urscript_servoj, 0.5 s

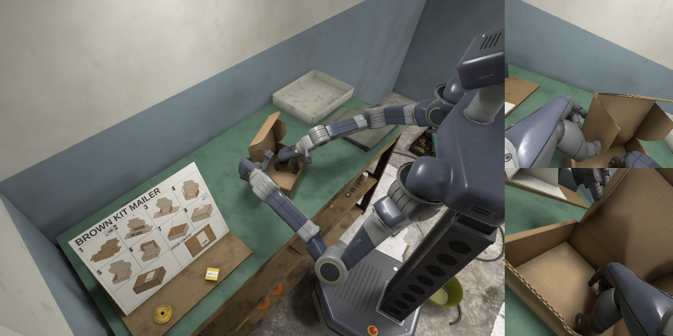R joints 20 53 -82 82 28 -63 44, 540 7 847, 0 0 -100, 94 35 0, 37, tips 14 11 124, 15 82 125, 6 43 73, -10 41 65, -22 39 58. L joints 51 41 -59 85 69 -49 34, 603 139 983, 14 -84 -53, -99 -17 1, 24, tips 15 -18 125, 15 -72 126, 7 -44 74, -9 -40 66, -21 -39 60. Torso joints 595. Base. Camera 159 822 1840, 38 -56 -74, -83 -55 -1
servoj([0.3559, 0.9233, -1.4277, 1.4349, 0.4834, -1.1026, 0.7647]) # right
rq_move(158) # right
set_thumb([0.014, 0.011, 0.124]) # right
set_index([0.015, 0.082, 0.125]) # right
set_middle([0.006, 0.043, 0.073]) # right
set_ring([-0.010, 0.041, 0.065]) # right
set_little([-0.022, 0.039, 0.058]) # right
servoj([0.8928, 0.7167, -1.0271, 1.4879, 1.2095, -0.8589, 0.5893]) # left
rq_move(190) # left
set_thumb([0.015, -0.018, 0.125]) # left
set_index([0.015, -0.072, 0.126]) # left
set_middle([0.007, -0.044, 0.074]) # left
set_ring([-0.009, -0.040, 0.066]) # left
set_little([-0.021, -0.039, 0.060]) # left
set_torso([0.595])
set_base([0.000, 0.000, 0.0000])

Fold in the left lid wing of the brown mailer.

servoj([0.3601, 0.9056, -1.4429, 1.4212, 0.4658, -1.0834, 0.7688]) # right
set_thumb([0.015, 0.012, 0.125]) # right
set_index([0.015, 0.081, 0.125]) # right
set_ring([-0.010, 0.041, 0.064]) # right
set_little([-0.021, 0.039, 0.058]) # right
servoj([0.8679, 0.7162, -1.0276, 1.4792, 1.1815, -0.8376, 0.6179]) # left
rq_move(255) # left
set_thumb([0.015, -0.030, 0.123]) # left
set_index([0.016, -0.059, 0.123]) # left
set_middle([0.007, -0.044, 0.071]) # left
set_ring([-0.010, -0.040, 0.064]) # left
set_little([-0.021, -0.039, 0.058]) # left
set_torso([0.594])
set_base([0.000, 0.000, 0.0004])
